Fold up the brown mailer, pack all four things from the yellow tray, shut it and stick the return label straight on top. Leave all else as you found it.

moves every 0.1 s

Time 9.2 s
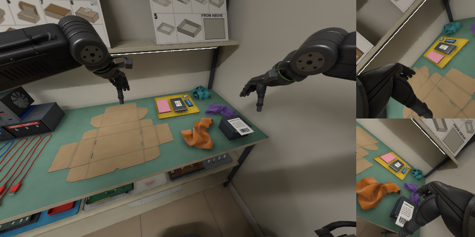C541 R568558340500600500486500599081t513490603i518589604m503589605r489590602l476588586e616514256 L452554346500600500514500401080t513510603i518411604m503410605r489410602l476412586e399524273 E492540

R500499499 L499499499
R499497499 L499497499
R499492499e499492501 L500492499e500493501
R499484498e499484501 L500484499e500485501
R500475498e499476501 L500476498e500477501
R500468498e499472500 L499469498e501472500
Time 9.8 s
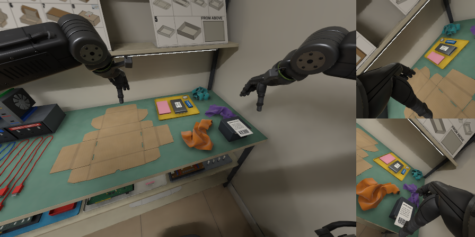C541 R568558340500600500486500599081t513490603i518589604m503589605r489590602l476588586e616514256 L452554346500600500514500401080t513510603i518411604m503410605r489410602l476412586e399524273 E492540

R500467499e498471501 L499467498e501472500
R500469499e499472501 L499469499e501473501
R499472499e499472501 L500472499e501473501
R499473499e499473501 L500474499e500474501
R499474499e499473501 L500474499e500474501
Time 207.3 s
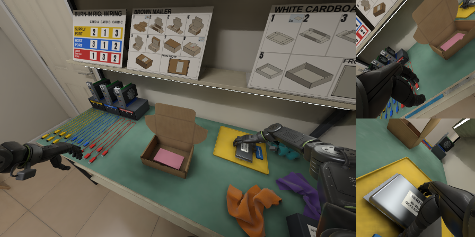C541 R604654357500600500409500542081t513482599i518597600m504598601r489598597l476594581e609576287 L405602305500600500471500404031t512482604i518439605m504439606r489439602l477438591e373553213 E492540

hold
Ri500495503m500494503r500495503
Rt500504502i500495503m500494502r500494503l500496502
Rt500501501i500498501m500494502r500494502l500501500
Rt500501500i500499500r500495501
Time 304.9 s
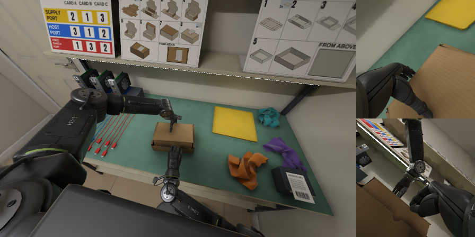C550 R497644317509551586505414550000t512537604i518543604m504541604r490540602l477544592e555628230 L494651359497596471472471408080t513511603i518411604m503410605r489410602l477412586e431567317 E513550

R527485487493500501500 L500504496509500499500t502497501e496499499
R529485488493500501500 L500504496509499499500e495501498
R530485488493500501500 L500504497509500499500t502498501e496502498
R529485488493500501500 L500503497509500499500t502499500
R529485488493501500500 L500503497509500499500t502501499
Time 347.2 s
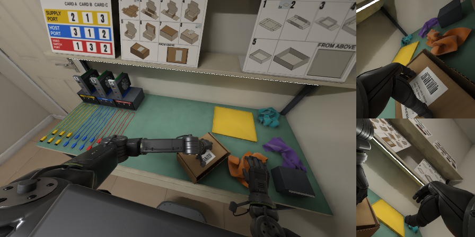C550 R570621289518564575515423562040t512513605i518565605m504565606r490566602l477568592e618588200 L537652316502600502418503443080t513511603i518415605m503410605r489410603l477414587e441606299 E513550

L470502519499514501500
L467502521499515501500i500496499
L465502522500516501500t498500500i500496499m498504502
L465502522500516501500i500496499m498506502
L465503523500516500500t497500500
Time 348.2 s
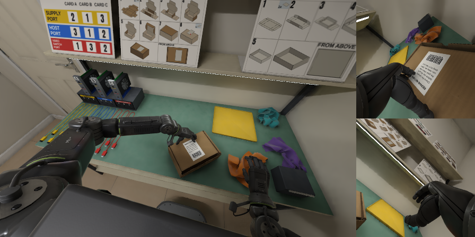C550 R570621289518564575515423562040t512512605i518565605m504565606r490566602l477568592e618588200 L513652332502600501401502484080t514512603i517411604m502406604r489410603l476414587e421587307 E513550

L466503522500516500500t495497501m500512502
L465503522500516501500m500513502
L466503522500516501500t498494502i500503501m501506501r500504500l500502501
L467503521499515501500t500488503i500506502r500505500
L476503515499511500500t500487503i500506502
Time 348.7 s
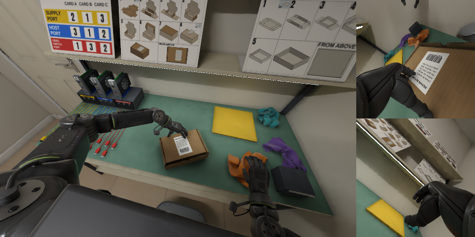C550 R570621289518564575515423562040t512512605i518565605m504565606r490566602l477568592e618588200 L499651342502600500400502508080t514511603i518414605m502406604r489414603l477416588e418584307 E513550

Lt499491502i500503501m501505501
L493504503500503500500t497495501i500499500m501505501r500495500l500495497
Lt496499500m500502501
Lt496502500i500498499
Lt496503499i500498499
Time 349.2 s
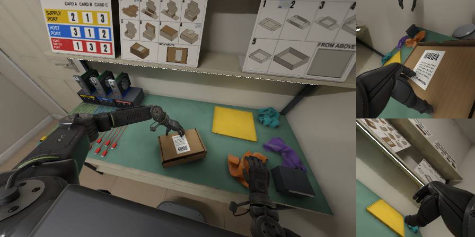C550 R570621289518564575515423562040t512512605i518565605m504565606r490566602l477568592e618588200 L496651344501600500401501513079t517504605i518415606m503409605r489410603l477415587e418583307 E513550

L497500500t496490502i500507501m500507501r500509500l499504502
L497491500t497474502i499514502m500511501
L499484498500498501500t498457498i499522501m500515501
L503480492500493501500t500460495i500518499m500512500r500503499
L506483486500488503500t501472491i500515496m500512499r500504500l500501500
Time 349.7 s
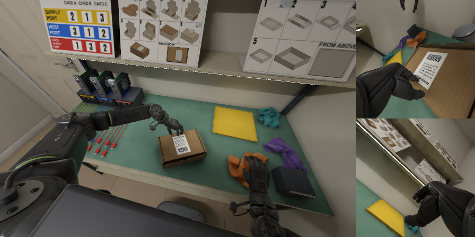C550 R570621289518564575515423562040t512512605i518565605m504565606r490566602l477568592e618588199 L496648343501600500401501512032t514474606i517437609m504422606r489419603l477421590e416581306 E513550

L508489482500483505500t498509500i501502498m500520500r500520500l501520502
L510494480499481505500t498517502i501501498m500516500e497490502
L511497479499480505500m500512500l500515500
L511498479499480505500r500509499l499505499
L511499479499480505500
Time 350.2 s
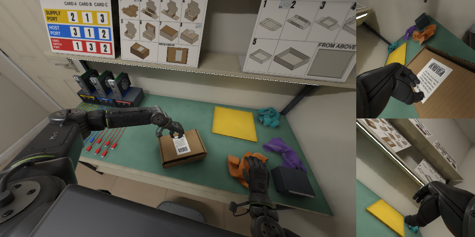C550 R570621289518564575515423562040t512513605i518565605m504565606r490566602l477568592e618588199 L500645335493600498401493485019t513476604i518445605m504444605r489440602l477441592e414578306 E513550

L511499479499479505500r500504500
L510499479499479505500
L508498483499482504500
L505498489
L502499495500495501500
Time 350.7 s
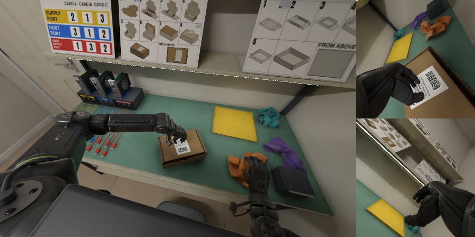C550 R570621289518564575515423562040t512512605i518565605m504565606r490566602l477568592e618588200 L503644328488599495409487461020t513477604i518445605m504445605r489444602l477442592e416581306 E513550

hold
L500500499
hold
L500501499
L499504499
L499509499
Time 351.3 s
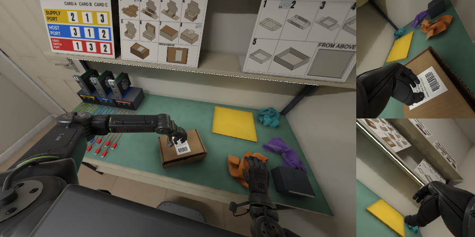C550 R570621289518564575515423562040t512513605i518565605m504565606r490566602l477568592e618588200 L504645328487599494410486459020t513477604i518445605m504445605r489444602l477442592e416582306 E513550

L499512499
L499513499
L499513499
L500513499
L500509499
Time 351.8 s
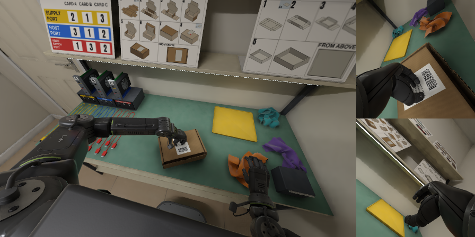C550 R570621289518564575515423562040t512512605i518565605m504565606r490566602l477568592e618588200 L503650327487599494410486459020t513477604i518445605m504445605r489444602l477442592e417584305 E513550

hold
hold
Li500498501m500498501
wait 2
L499492497i500497501
L500484493m500497501e498491504
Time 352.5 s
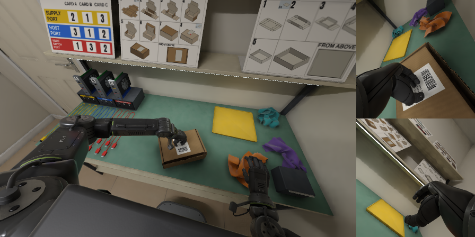C550 R570621289518564575515423562040t512512605i518565605m504565606r490566602l477568592e618588200 L504651327488599494410486459020t513477604i518445605m503445605r489444602l477442592e417584306 E513550

L503483484m500499500
L505489476i500501500
L506499474
L505507478
L503513485m500501500
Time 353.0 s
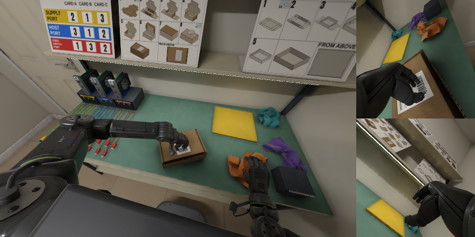C550 R570621289518564575515423562040t512512605i518565605m504565606r490566602l477568592e618588200 L506648319487599494410486459020t513477604i518444606m503444605r489444602l477442592e417584306 E513550

L502516492
L500512497
hold
Li500499500
Lm500499500
hold
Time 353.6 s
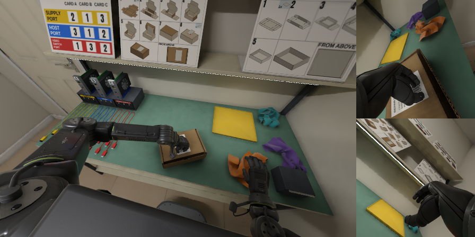C550 R570621289518564575515423562040t512512605i518565605m504565606r490566602l477568592e618588200 L506651318488599494410487459019t513477604i518445605m504445605r489444602l477442592e418586305 E513550

hold
L498492499t500506500i500492500m500492500r500494500l500494500
L497481500t500510500i500486500m500486500r500490500l500490500
L490472503500497501500m500489500
L481469506500494501500i500495500m500496500
L467474511500490501500i500501500
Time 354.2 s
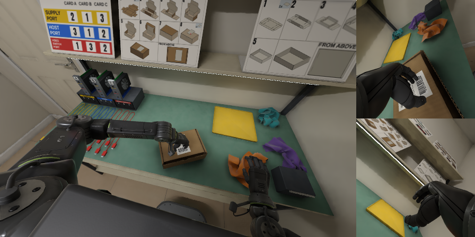C550 R570621289518564575515423562040t512512605i518565605m504565606r490566602l477568592e618588199 L503644319487599494411486456041t513486604i518432605m503433605r489434602l477432592e415583305 E513550

L456479515499487501500
L448484518499485501500m500501500
L445486519499484501500
L445487519499484501500
L445488519499484501500e467475476
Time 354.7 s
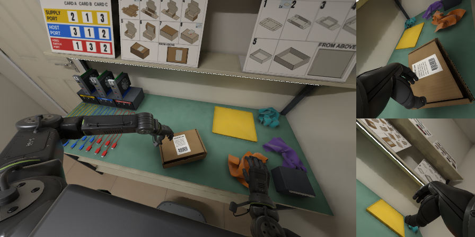C550 R570621289518564575515423562040t512512605i518565605m504565606r490566602l477568592e618588200 L486637325488599491421485441040t513487604i518434605m503434605r489434602l477432592e400574297 E513550

L445488519499484501500
L445487519499483501500
L445487519499483501500
L448488518500484501500
L463491513500489501500
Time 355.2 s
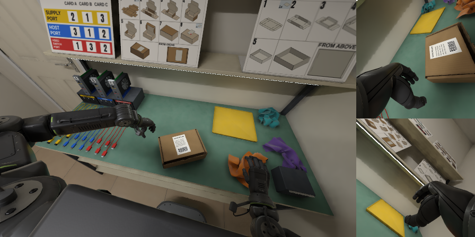C550 R570621289518564575515423562040t512512605i518565605m504565606r490566602l477568592e618588200 L461632334490599486439483423040t513487604i518434605m503434605r489434602l477432592e388565286 E513550

L480495506
L493498502
hold
hold
hold
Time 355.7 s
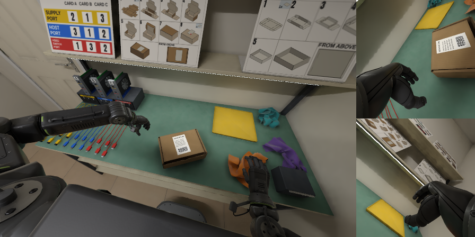C550 R570621289518564575515423562040t512513605i518565605m504565606r490566602l477568592e618588200 L456631336490598486443482420040t513487604i518434605m503434605r489434602l477432592e386563284 E513550

hold
hold
hold
L501499499
hold
